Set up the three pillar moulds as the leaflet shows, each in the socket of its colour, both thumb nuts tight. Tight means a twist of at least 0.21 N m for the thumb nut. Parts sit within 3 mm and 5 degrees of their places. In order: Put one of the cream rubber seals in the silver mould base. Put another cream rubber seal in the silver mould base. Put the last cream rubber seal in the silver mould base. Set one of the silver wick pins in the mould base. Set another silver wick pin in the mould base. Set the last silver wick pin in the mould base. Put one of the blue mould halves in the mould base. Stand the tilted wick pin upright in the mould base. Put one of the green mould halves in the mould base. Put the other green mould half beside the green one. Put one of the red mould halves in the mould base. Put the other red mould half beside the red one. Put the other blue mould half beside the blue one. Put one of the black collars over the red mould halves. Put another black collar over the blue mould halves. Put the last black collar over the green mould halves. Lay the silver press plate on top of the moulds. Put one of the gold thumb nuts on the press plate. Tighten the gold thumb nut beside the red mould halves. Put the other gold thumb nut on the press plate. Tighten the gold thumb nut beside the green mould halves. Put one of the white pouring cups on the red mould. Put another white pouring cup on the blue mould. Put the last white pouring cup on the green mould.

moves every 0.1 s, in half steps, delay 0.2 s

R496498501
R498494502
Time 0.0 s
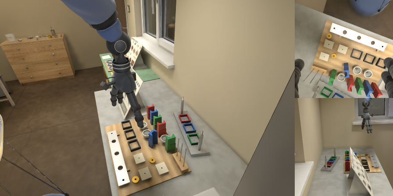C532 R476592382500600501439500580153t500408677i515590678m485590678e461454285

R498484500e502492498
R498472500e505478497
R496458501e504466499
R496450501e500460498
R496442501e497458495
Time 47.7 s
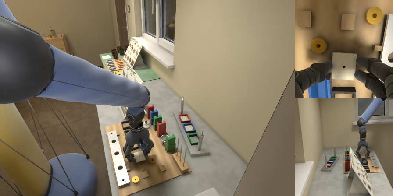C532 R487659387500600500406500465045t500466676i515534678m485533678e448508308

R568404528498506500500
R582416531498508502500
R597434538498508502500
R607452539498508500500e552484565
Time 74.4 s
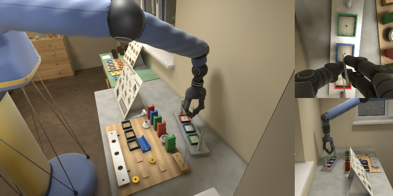C532 R558643438496600496401495487000t500492676i515509678m485506677e481510383

R492510503
R494508502e503510520
R496504500
R498500500
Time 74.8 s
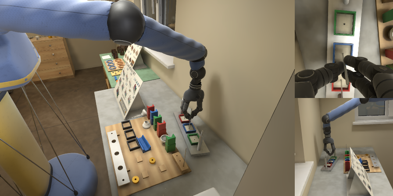C532 R557646438496600496401495487000t500492676i515509678m485506677e481512383

hold
hold
hold
R496500500
R498504500
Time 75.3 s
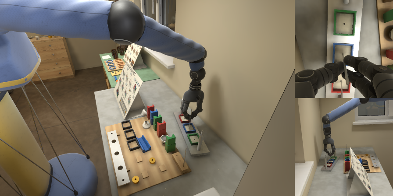C532 R557647438496600496401495487000t500492676i515509678m485506677e481512384

R498508500
R498510500
R496510500
R496508500
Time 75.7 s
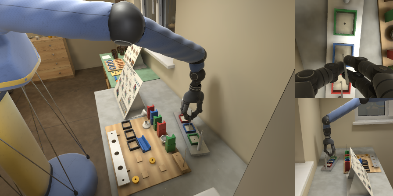C532 R557649438496600496401495487000t500492676i515509678m485506677e481513384

R496504500
R498502500
R498500500
R496498500
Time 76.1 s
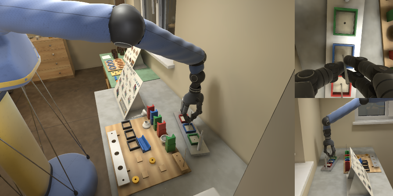C532 R557651438496600496401495487000t500492676i515509678m485506677e480514385

hold
hold
Ri500497499
Rt500501500i500499500m500499500
Rt500499500i500501500m500501500
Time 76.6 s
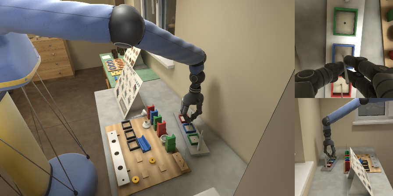C532 R557651438496600496401495487000t500492676i515509678m485506677e480515385

Rt500498500i500502500m500502500
Rt500496500i500503500m500504500
Rt500495500i500504500m500505500
Rt500491500i500508500m500510501
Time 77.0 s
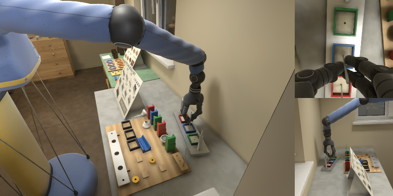C532 R557651438496600496401495487000t500490677i515511678m485508677e480515385

Ri500506500
Rm500506500
hold
Rm500501500
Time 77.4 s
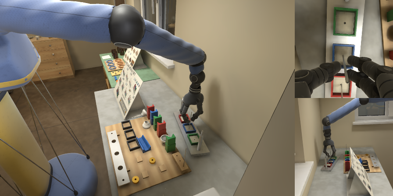C532 R557651438496600496401495487014t500481677i515518678m485517678e480515385

hold
R496494500
R496484500
R498470500
R498450502
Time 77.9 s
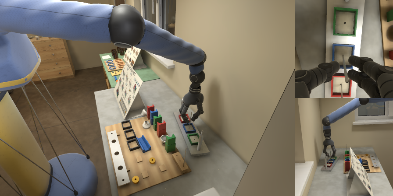C532 R557650438496600496401495487016t500480677i515518678m485518678e480514384

R498430500
R496414494
R491410483t500501500i500499500m500499500
R486416463500502502500
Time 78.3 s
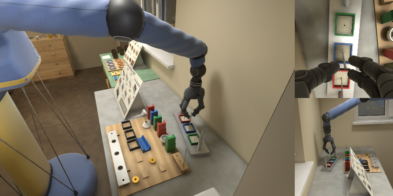C532 R557637437496600496401496487016t500480677i515518678m485518678e480506379

R480428441500506502500
R472448414500508502500e483468421
R465464394500508502500
R460478384500508502500
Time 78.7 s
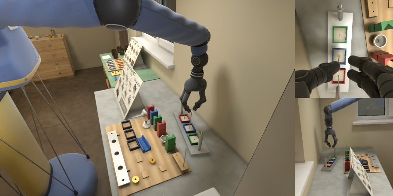C532 R554623426496600496401496490014t500481677i515517678m485518678e478497364

R460484382500510502500
R460490382500510502500
R460494384500510502500
R461502386498508500500e459502418
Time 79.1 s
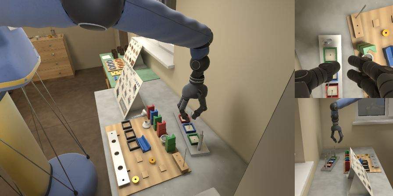C532 R546620401496600497400496496014t500481677i515517678m485518678e469494341

R465508392498508500500e461504430
R470516410500506500500e466510444
R476522433500506502500
R483522461
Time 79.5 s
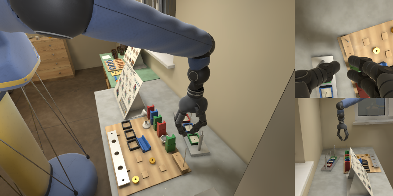C532 R540622379496600497400496502014t500481677i515517678m485518678e460494324

R491520481
hold
R498500500
hold
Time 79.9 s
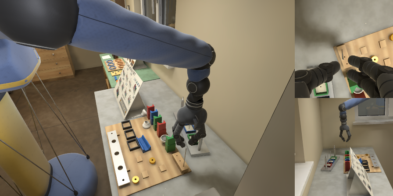C532 R538627373495600497400495504014t500481677i515517678m485518678e458496321

hold
hold
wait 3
R496496504
hold
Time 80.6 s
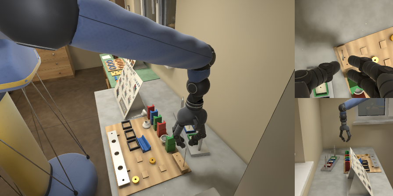C532 R538627373495600497400495504014t500481677i515517678m485518678e458496321

hold
hold
R498504502
R498512502
R498522502
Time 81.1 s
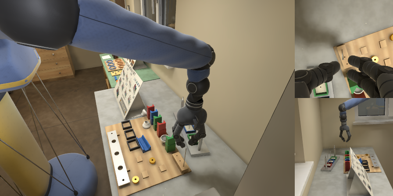C532 R538627373495600497400495504014t500481677i515517678m485518678e459496321

R498530500
R496542500
R496548500
R496554500
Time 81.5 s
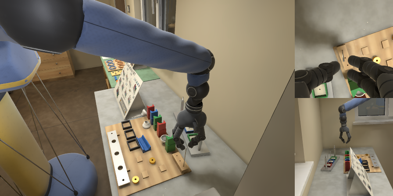C532 R538633373495600497400495504014t500481677i515517678m485518678e460500323

R496552500
R494548502500500498500
R496538502
R498526500e507518514
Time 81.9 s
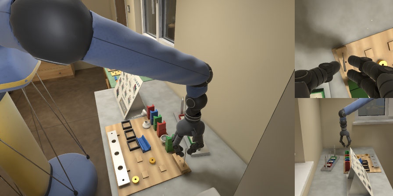C532 R538644373494600497400494504014t500481677i515517678m485518678e461506326

R498516500e505510512
R496506500
hold
hold
